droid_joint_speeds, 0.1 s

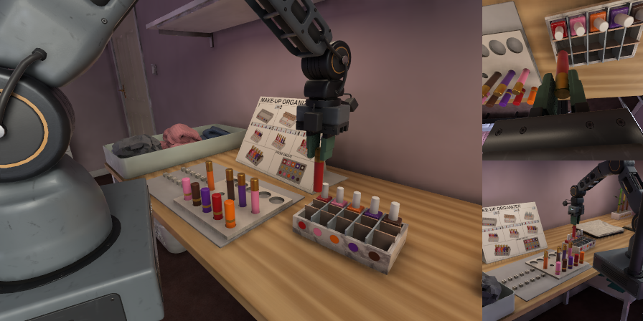R joints -8 35 94 0 51 -15, 547 70 186, 0 0 -100, 39 -92 0, 20. Torso joints 517. Base. Camera 196 -352 358, 34 88 -33, 93 -38 -5

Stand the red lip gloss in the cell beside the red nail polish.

[0.00, 0.28, 0.03, 0.00, -0.30, 0.00, 1.00, 0.000, 0.000, 0.000, 0.00]
